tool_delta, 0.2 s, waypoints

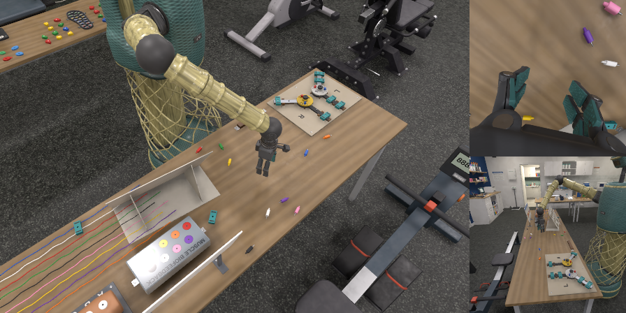R 139 1121 819, 1 100 0, -40 1 -91, 74. Base. Camera 1232, 0 79 61, 100 0 0

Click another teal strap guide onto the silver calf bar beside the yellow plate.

R475558500499499493500 B500500500
